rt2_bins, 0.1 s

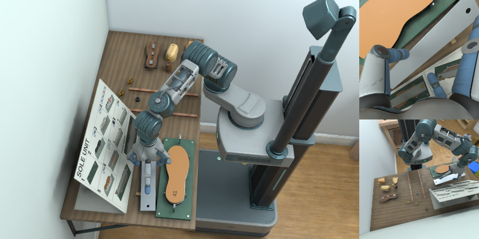R 447 284 83, 0 0 -100, 100 10 0, 63, tips 0 -41 157, 124 0 139, 0 41 157, -124 0 138. Base. Camera 364 986 1357, -1 -58 -81, -100 -7 7

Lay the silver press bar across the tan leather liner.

0 128 128 124 128 128 128 154 128 128 128 128 128 128 128 128 128 128 128 128 128 128 128
